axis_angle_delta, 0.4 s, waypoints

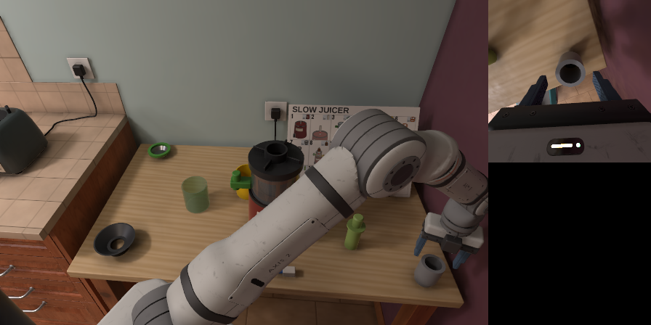R 575 -361 107, 0 1 -100, 11 -99 0, 76. Base. Camera -56 -226 816, 64 43 -64, 53 -85 -4

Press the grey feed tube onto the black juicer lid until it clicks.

position: 0.0 -0.1 -4.6; rotation: -0.72 0.35 0.60 0.5; gripper: 6.8
base: 0.0 0.0 0.0
